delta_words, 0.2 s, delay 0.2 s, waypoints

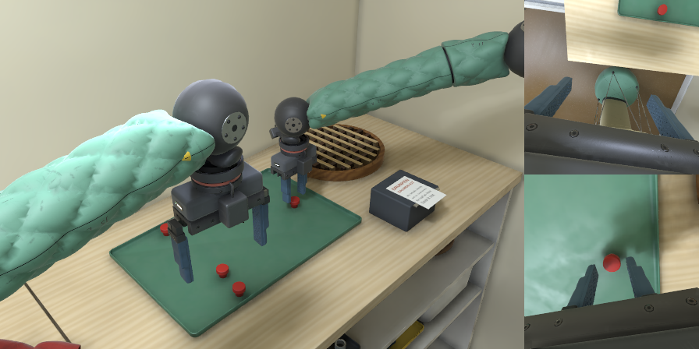R 51 723 1037, 0 100 0, 73 0 68, 42. L -70 472 537, 0 100 0, 81 0 59, 110. Camera 769, -2 54 84, 100 4 0

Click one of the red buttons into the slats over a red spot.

R down 13 tipaway 0 L right 1 tipaway 0
